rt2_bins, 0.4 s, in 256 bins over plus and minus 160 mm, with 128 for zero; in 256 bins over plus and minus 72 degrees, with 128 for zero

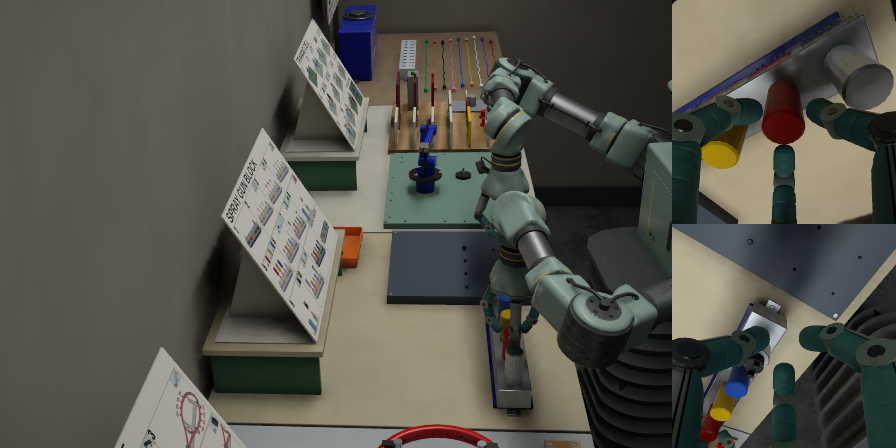R 392 -104 157, 0 0 -100, -100 9 0, 26, tips 0 -21 146, 19 11 146, -18 10 146. L 417 159 93, 1 0 -100, 10 100 0, 38, tips 0 27 146, 23 -13 146, -24 -13 146. Base. Camera 693 1539 1037, 2 -89 -46, -100 0 -5

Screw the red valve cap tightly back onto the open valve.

0 128 128 128 128 128 128 207 128 128 128 128 128 128 128 128 128 128 128 127 128 128 143 186 128 128 128 128 128 128 128 128 128 128 128 128
